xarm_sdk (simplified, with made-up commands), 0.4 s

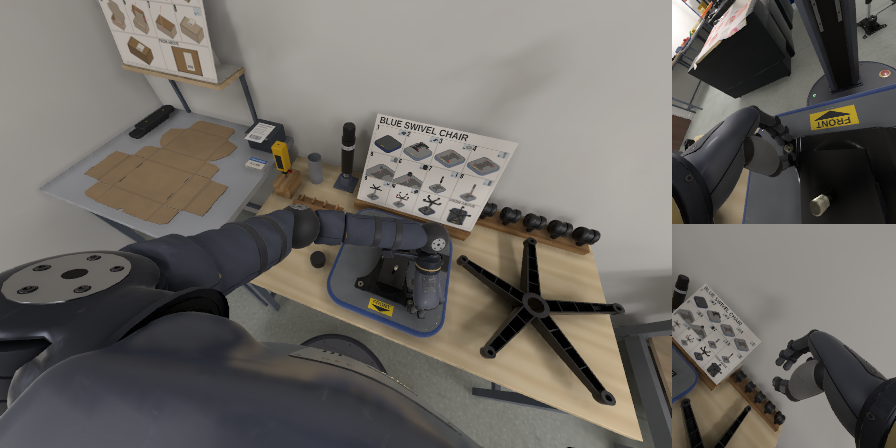R 510 -385 533, 32 11 -94, 88 32 34, 17, tips 15 31 124, 23 62 125, 6 63 125, -10 40 66, -21 39 60. L 350 -116 71, 6 2 -100, 91 41 6, 17, tips 15 -31 124, 24 -63 126, 7 -63 125, -10 -40 66, -22 -39 59. Base. Head 21 57. Camera 116 25 728, 51 20 -84, 36 -93 0
right.set_servo_cartesian([509.8, -385.0, 532.9, 160.0, 0.1, 109.8])
right.set_gripper_position(147)
right.move_thumb(14.9, 31.1, 124.2)
right.move_index(23.4, 62.3, 125.1)
right.move_middle(6.4, 63.0, 125.3)
right.move_ring(-9.8, 40.1, 66.2)
right.move_little(-21.5, 39.1, 59.7)
left.set_servo_cartesian([349.9, -116.1, 70.6, 176.3, 0.2, 114.0])
left.set_gripper_position(152)
left.move_thumb(15.3, -31.1, 124.4)
left.move_index(23.8, -63.2, 125.6)
left.move_middle(6.6, -63.4, 125.1)
left.move_ring(-9.7, -40.3, 65.7)
left.move_little(-21.7, -39.3, 59.3)
base.move(0.0, 0.0, 0.0)
head.move(20.9, 56.7)

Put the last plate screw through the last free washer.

right.set_servo_cartesian([509.9, -384.9, 532.9, 160.1, 0.1, 109.8])
right.set_gripper_position(149)
right.move_thumb(14.9, 30.8, 124.3)
right.move_index(23.4, 62.1, 125.1)
right.move_middle(6.4, 62.6, 125.3)
right.move_ring(-9.8, 40.0, 66.2)
right.move_little(-21.3, 39.1, 59.8)
left.set_servo_cartesian([353.8, -114.9, 92.8, 176.3, 0.2, 115.2])
left.set_gripper_position(207)
left.move_thumb(15.3, -27.3, 124.4)
left.move_index(23.8, -66.1, 125.6)
left.move_middle(6.6, -66.3, 125.1)
left.move_ring(-9.7, -40.3, 65.8)
left.move_little(-21.3, -39.4, 58.8)
head.move(20.7, 56.7)
